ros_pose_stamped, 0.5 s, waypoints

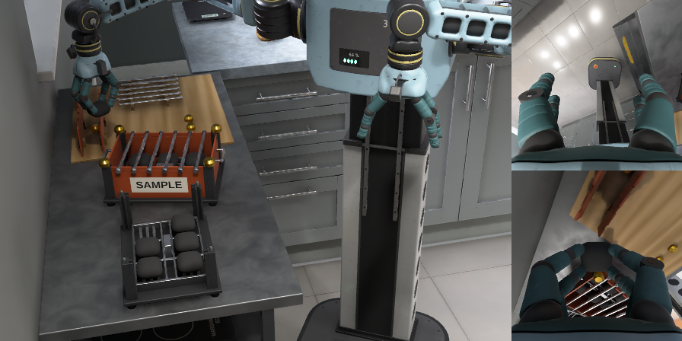R 199 -660 160, -1 0 -100, -91 42 1, 31, tips 19 -24 130, 19 23 130, -19 23 130, -19 -24 130. L 397 108 296, 0 0 -100, 0 -100 0, 112, tips 19 66 131, 19 -66 131, -19 -66 131, -19 66 131. Base. Camera 1633 299 960, -80 -31 -51, -34 94 -4
right_pose: {position: {x: 0.1990, y: -0.6598, z: 0.1601}, orientation: {x: 0.538, y: -0.843, z: -0.002, w: 0.003}}
right_gripper: {position: 0.0309}
right_thumb: {thumb_x: 0.0193, thumb_y: -0.0238, thumb_z: 0.1299}
right_index: {index_x: 0.0186, index_y: 0.0234, index_z: 0.1299}
right_middle: {middle_x: -0.0186, middle_y: 0.0230, middle_z: 0.1301}
right_ring: {ring_x: -0.0186, ring_y: -0.0240, ring_z: 0.1303}
left_pose: {position: {x: 0.3975, y: 0.1076, z: 0.2959}, orientation: {x: -1.000, y: -0.001, z: 0.001, w: 0.000}}
left_gripper: {position: 0.1117}
left_thumb: {thumb_x: 0.0186, thumb_y: 0.0661, thumb_z: 0.1310}
left_index: {index_x: 0.0186, index_y: -0.0661, index_z: 0.1310}
left_middle: {middle_x: -0.0186, middle_y: -0.0661, middle_z: 0.1310}
left_ring: {ring_x: -0.0186, ring_y: 0.0661, ring_z: 0.1310}
base: {forward: 0.0000, left: 0.0000, turn_left: 0.000}

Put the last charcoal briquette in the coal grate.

right_pose: {position: {x: 0.2137, y: -0.6460, z: 0.1638}, orientation: {x: 0.524, y: -0.852, z: -0.002, w: 0.003}}
right_gripper: {position: 0.0160}
right_thumb: {thumb_x: 0.0189, thumb_y: -0.0124, thumb_z: 0.1267}
right_index: {index_x: 0.0186, index_y: 0.0044, index_z: 0.1231}
right_middle: {middle_x: -0.0186, middle_y: 0.0041, middle_z: 0.1233}
right_ring: {ring_x: -0.0186, ring_y: -0.0045, ring_z: 0.1230}
left_pose: {position: {x: 0.3970, y: 0.1084, z: 0.2960}, orientation: {x: -1.000, y: 0.000, z: 0.001, w: 0.000}}
base: {forward: 0.0001, left: -0.0021, turn_left: 0.013}
